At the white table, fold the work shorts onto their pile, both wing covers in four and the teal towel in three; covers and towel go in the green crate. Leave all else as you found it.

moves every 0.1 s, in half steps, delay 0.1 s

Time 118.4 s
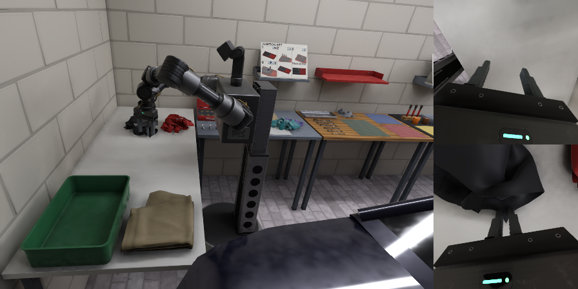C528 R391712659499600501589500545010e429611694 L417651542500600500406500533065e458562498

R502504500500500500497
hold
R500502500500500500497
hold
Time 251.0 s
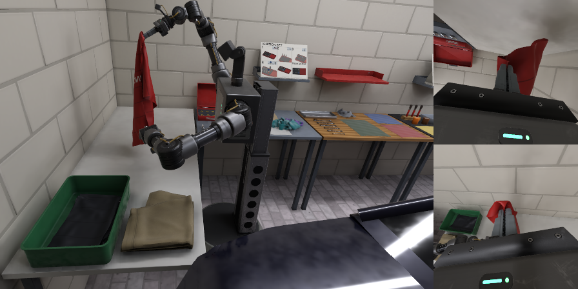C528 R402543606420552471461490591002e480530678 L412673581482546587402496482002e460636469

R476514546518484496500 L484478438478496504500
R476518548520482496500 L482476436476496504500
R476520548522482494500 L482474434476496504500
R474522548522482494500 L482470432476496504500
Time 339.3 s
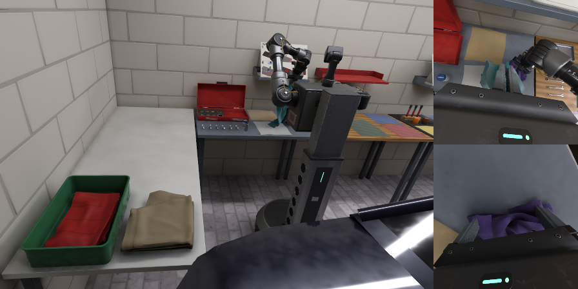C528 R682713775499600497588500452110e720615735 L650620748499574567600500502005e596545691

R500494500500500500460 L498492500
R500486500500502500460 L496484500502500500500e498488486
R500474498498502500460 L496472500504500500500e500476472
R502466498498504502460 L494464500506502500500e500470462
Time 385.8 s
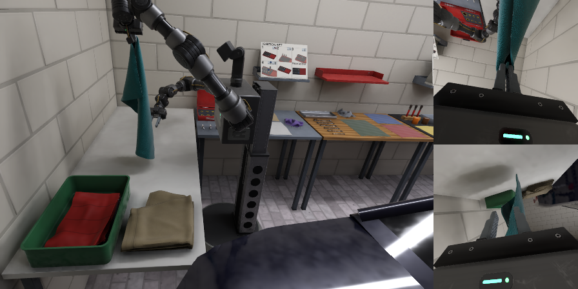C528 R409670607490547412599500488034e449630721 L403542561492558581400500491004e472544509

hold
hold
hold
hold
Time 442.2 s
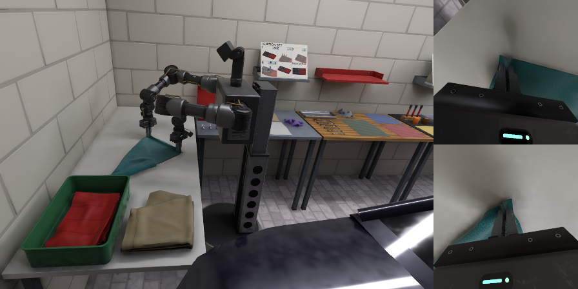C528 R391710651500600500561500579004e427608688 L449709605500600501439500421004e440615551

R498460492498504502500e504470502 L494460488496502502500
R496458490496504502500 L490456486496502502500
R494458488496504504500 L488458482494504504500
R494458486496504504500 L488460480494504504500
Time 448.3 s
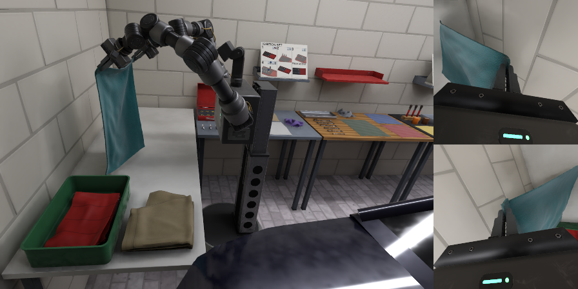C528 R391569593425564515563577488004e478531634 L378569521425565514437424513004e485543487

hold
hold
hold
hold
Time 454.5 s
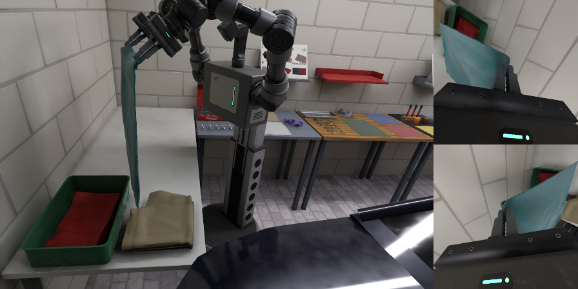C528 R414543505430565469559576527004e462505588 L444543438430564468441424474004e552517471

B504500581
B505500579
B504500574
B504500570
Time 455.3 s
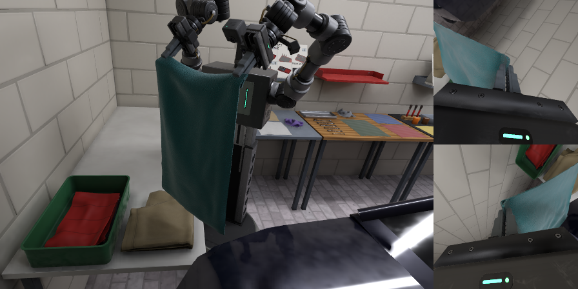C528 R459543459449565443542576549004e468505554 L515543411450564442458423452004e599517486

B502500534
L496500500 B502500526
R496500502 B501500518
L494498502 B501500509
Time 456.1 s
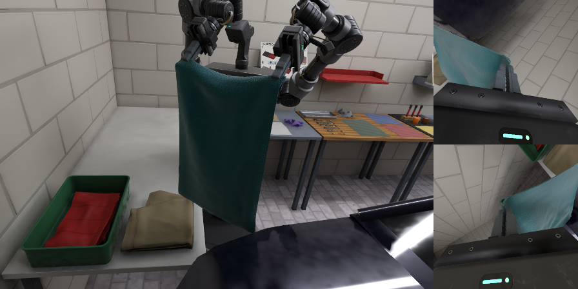C528 R475542449457564437536577553004e471504543 L536542408458564436464423447004e609517491

B554500501
B559500501
B560500501
B557500501
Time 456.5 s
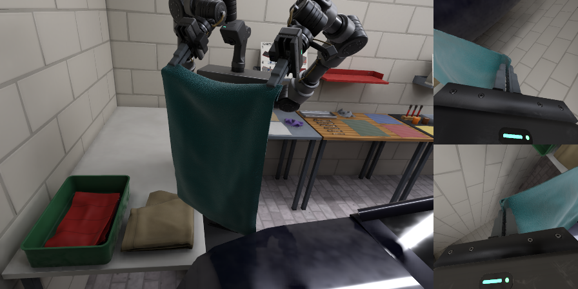C528 R467543426457565437536576554004e465504522 L529543385458565436464424447004e603517470

B550500500
B539500500
B525500500
B512500499
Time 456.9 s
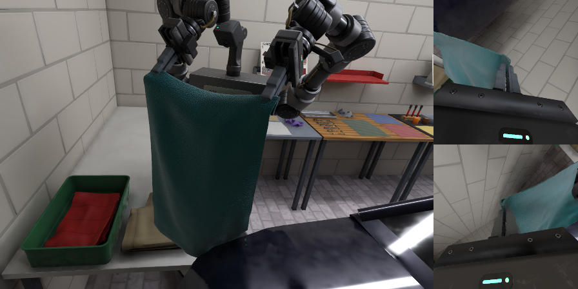C528 R461544405457565437536576554004e459504502 L523543364458565437464424447004e597517450

B503500494
B501500484
B503500471
R492502500 L492502498 B505500460
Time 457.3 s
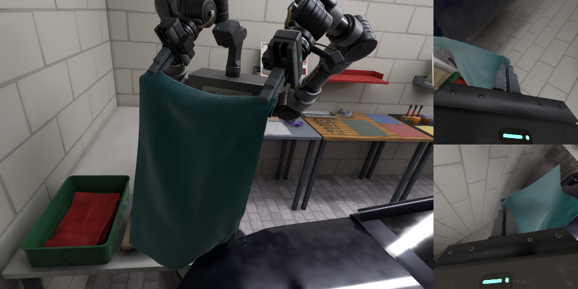C528 R460543405456564438537577553004e458504500 L520542362456564437463423447004e595517445

L486506490502500500500 B507500451
B509500442
B510500435
R500496506 L500496506 B510500429
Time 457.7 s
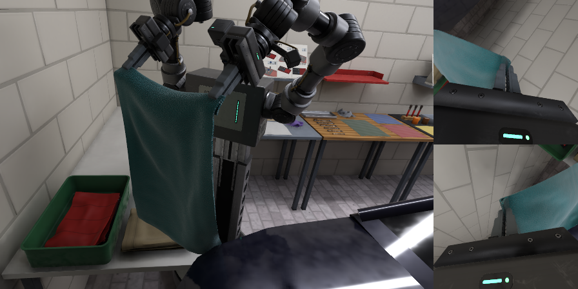C528 R439543411448565445544576548004e451504506 L493543361448565444456424452004e580517433

R500496508498502500500 B511499424
L498498504498502500500 B511499420
B512499419
B512499420
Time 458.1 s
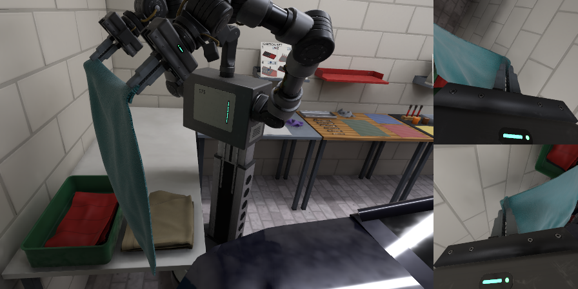C528 R411543429436564457553577536004e443504518 L453542368437564457447423464004e553517419

B512499420
L502498504 B511499424
B511499429
B509499437
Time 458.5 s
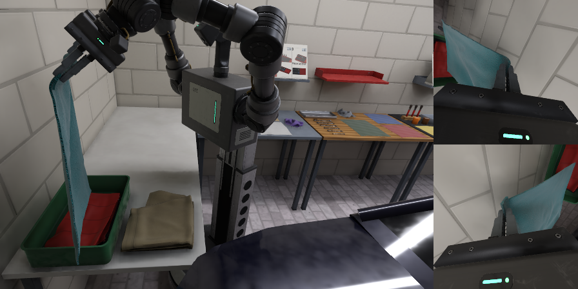C528 R386543452428564473560577523004e438504532 L412543383428564473440423477004e522517410

R504498500 L504498500 B508500443
B507500452
L506498496 B506500462
R504498498 B504500473
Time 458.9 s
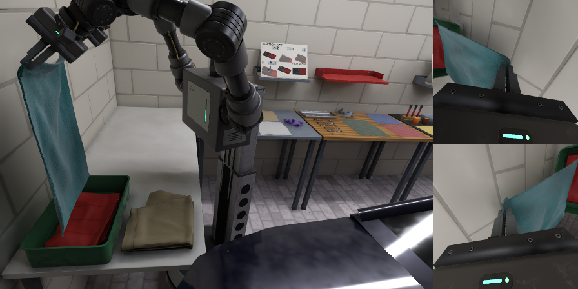C528 R372543474425564486563577512004e437504543 L386543401425564485437423488004e498517408

B502500484
R504498498 L506498498
hold
hold
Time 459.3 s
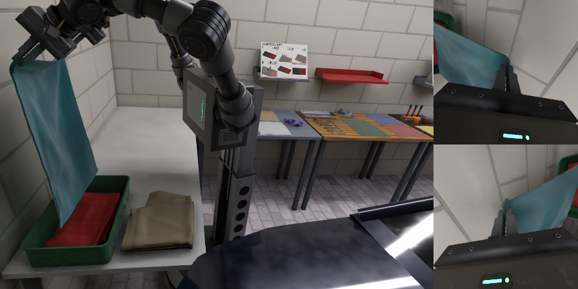C528 R368543481424564490564577509004e437504546 L378543407424564489436423491004e491517409

hold
hold
R498500502
hold
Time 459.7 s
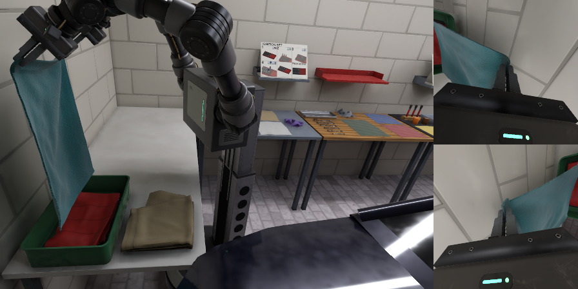C528 R368543480424564490564577509004e437504546 L379543407424564489437423491004e491517408

hold
hold
hold
hold
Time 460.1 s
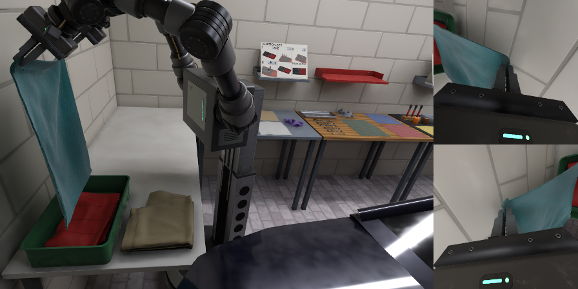C528 R368543480424564490564577509004e437504546 L379543407424564489436423491004e491517408

hold
hold
hold
hold
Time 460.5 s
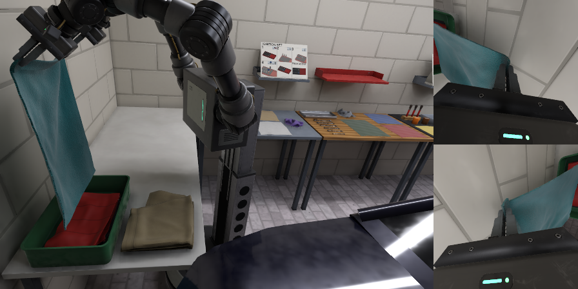C528 R368543480424564490564577509004e437504546 L379543407424564489436423491004e491517408

hold
hold
hold
hold
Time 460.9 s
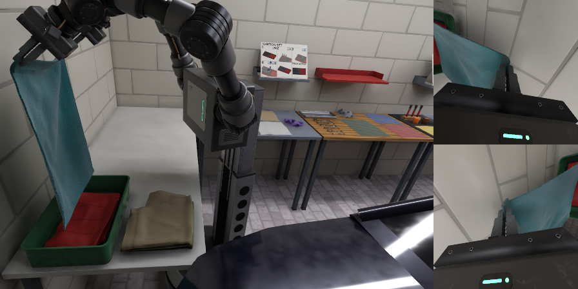C528 R368543480424564490564577509004e437504546 L379543407424564489436423491004e491517408

hold
hold
hold
hold
hold
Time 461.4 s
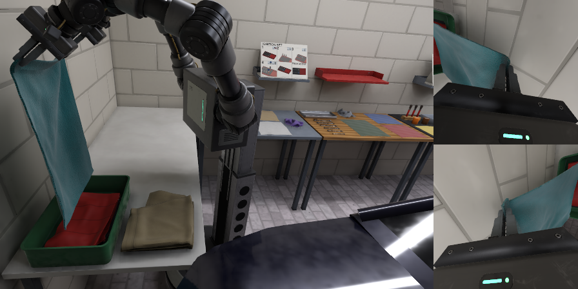C528 R368543480424564490564577509004e437504546 L379543407424564489436423491004e491517408

hold
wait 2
R498500500 L498500500
R494502500 L494502500
R490506500 L488506498
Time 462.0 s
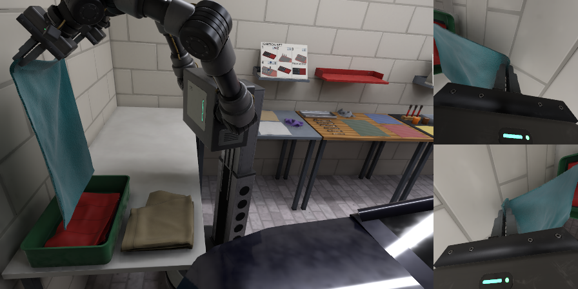C528 R368543480424564490564577509004e437505546 L379543407424564489437423491004e491517409

R488508500 L484508498500502502500
R484508500498502502500 L482510498
R482510498498502504500 L480512498498502502500
R480512498 L476514496
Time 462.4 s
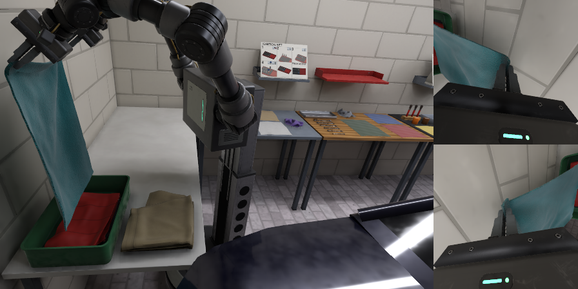C528 R365545480423564490563577508004e435505546 L375545406423564490437423491004e489518408

R476516498500500502500 L472516496500500504500
R474518498500500502500 L470518498500502504500
R474520496498502504500 L472520498
R474520496498502504500 L474520496498502502500
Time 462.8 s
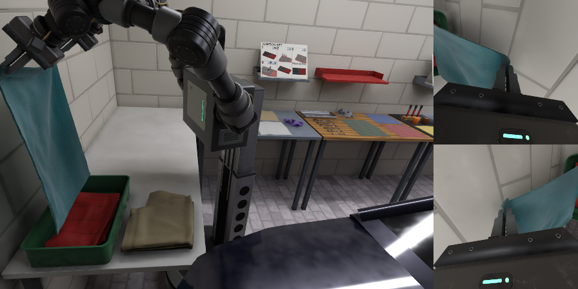C528 R360548479422562490562578508004e432507545 L369548405422562490438422492004e485521408

R476520498 L474522498498500504500
R476520500500500502500 L474522498
R476524500500500504500 L476522498500500504500
R476524498498500504500 L476522498
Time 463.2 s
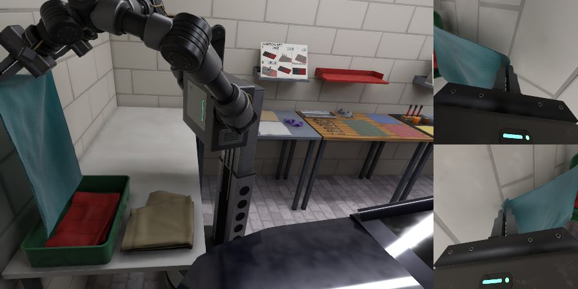C528 R355553478421561490560579508004e427509544 L364553405421561490440421492004e480524407

R476524498 L478524498
R478524498498500502500 L480526498498500504500
R480526498500500504500 L480526498
R482528498 L482526498
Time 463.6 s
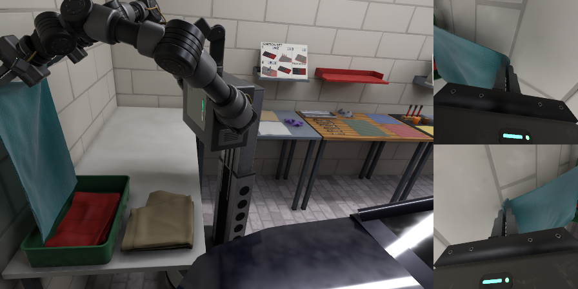C528 R349559478420559490559580507004e423512543 L359559404420559490441419493004e476528406

R484528498e490510494 L482526498
R486526500 L486528500
R488522500 L488524500
R492518500 L492518500e494504500
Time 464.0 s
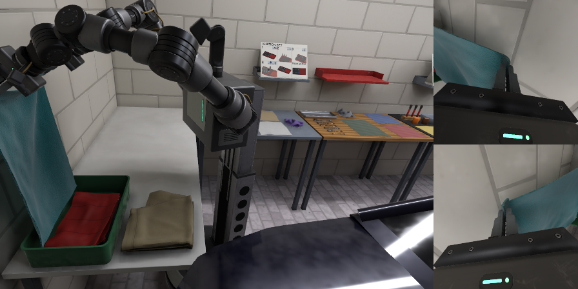C528 R346565477420559490558581508004e420514542 L355565403420559490442419493004e473531406

R494516500 L494516500
R496512502 L496510502
R498508502 L498508500
hold
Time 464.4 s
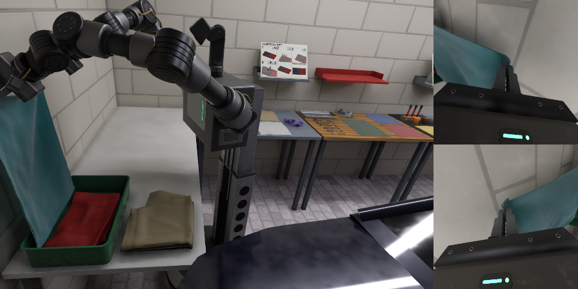C528 R345568477420559490558581508004e418516541 L354568403420559490442419493004e472532405

R500500500
hold
hold
hold
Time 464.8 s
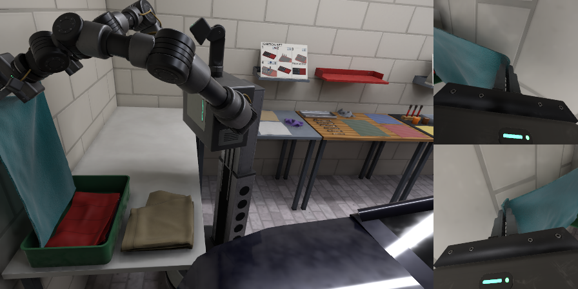C528 R344568477420559490558581508004e418516541 L354568403420559490442419493004e472532405

L500500500
hold
hold
hold
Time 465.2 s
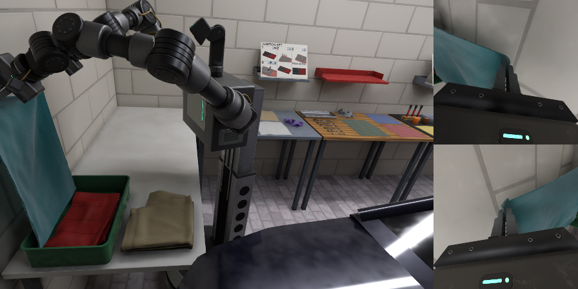C528 R344568477420559490558581508004e418516541 L354568403420559490442419493004e472533405

hold
hold
hold
hold
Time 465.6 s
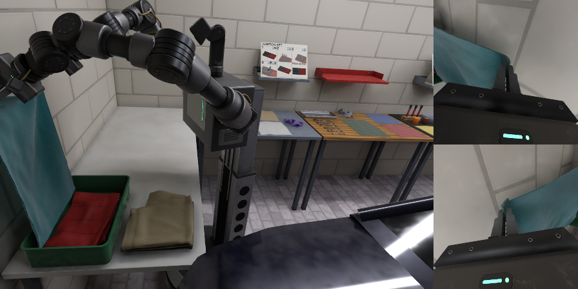C528 R344568477420559490558581508004e418516541 L354568403420559490442419493004e472533405

hold
hold
hold
hold
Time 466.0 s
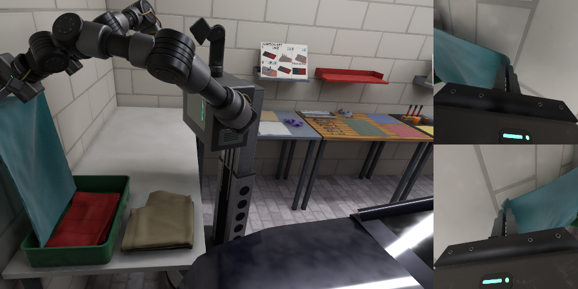C528 R344568477420559490558581508004e418516541 L354568403420559490442419493004e472533405

hold
hold
R506500502 L506500502
R512502502500500498500 L512502502500502498500
R520504502500502496500 L520502502500502496500
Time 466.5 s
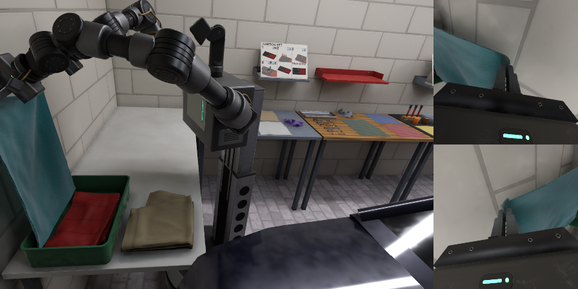C528 R345568477420559490558581508004e418516541 L354568403420559490441419493004e472533405

R526506502500502494500 L526504504500500496500
R532508502500500494500 L532508504500500494500
R534510504500500492500 L534510504500500492500
R534512506500500492500 L534512504500500490500
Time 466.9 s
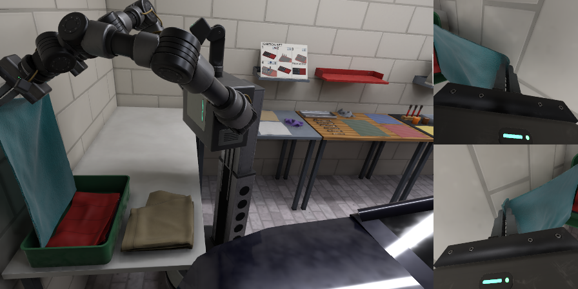C528 R350570477422562490561579508004e419515542 L359570404422562490439421492004e475531403

R532514506500500490500 L532512504500502490500
R532514504500500490500 L534514504502502490500
R534514504500502490500e510494502 L534516504502500490500
R534516504502502490500e510494502 L534518504500500490500
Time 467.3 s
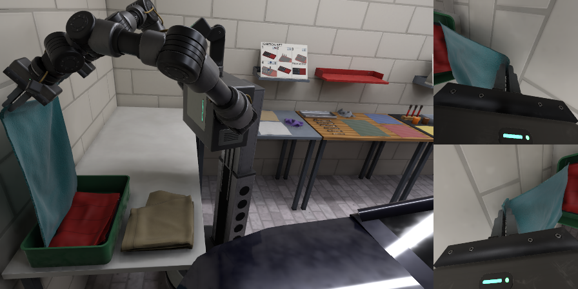C528 R357573479426567490566574508004e419514544 L366572405426567491434426492004e479530401

R534518504502500490500 L532516504500500490500
R532518504500500490500 L532518504500500490500
R530520504500500490500 L530520504500500490500e514492498
R528522504502500490500 L530522504502500490500
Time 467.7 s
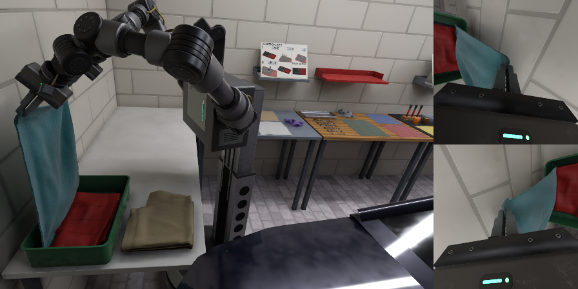C528 R364576479431572491571570509004e421513544 L373576406431572491429430491004e482529400

R528522504502500490500 L530522504502500490500
R530522502500500490500 L530522502500500490500
R528522502500500492500 L528522502500500490500
R524522504500500492500 L524522504502500492500
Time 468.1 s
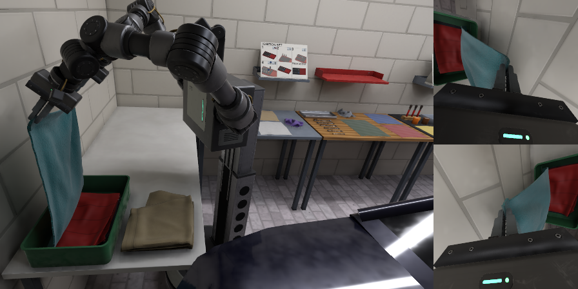C528 R370581480436576492575565509004e420513545 L379581406436576492425435491004e485529399

R520520504502500492500 L520520504502502494500
R516516502 L514516502500502494500
R512512500500500494500 L510512500500500494500
L506506500
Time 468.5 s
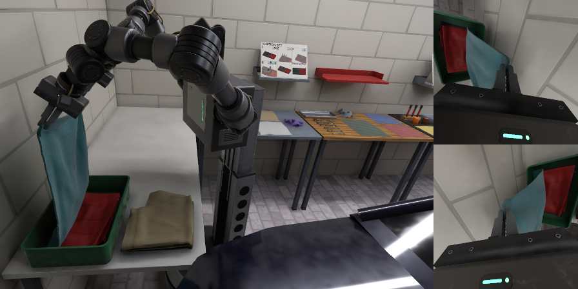C528 R374585481439579492578562510004e419514545 L383585407439579493422439491004e486530397

hold
R500500502
hold
hold
